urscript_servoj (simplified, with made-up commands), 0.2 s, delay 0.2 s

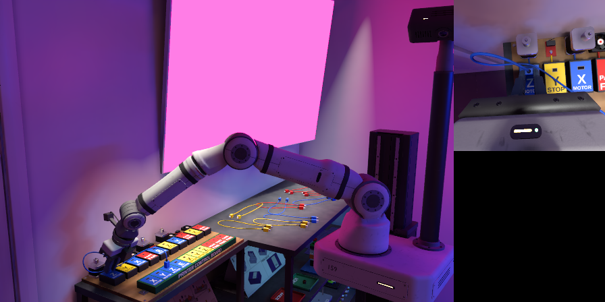R joints 48 65 62 -30 31 57, 546 -622 56, 8 -48 -87, -99 -15 -1, 15. Torso joints 556. Base. Camera 1233 469 654, -74 -65 -18, -66 75 0
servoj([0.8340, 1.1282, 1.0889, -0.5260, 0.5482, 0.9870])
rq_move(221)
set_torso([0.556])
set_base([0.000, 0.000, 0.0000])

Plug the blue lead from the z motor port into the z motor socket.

servoj([0.8339, 1.1273, 1.0891, -0.5258, 0.5484, 0.9866])
rq_move(191)
